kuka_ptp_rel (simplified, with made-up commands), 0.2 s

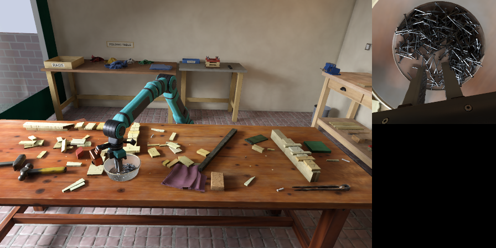R joints 22 33 71 0 76 28, 899 -341 802, -1 0 -100, 77 64 0, 25. Base. Camera 1886 -17 1543, -90 1 -44, 0 100 4

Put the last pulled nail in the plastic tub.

; hold
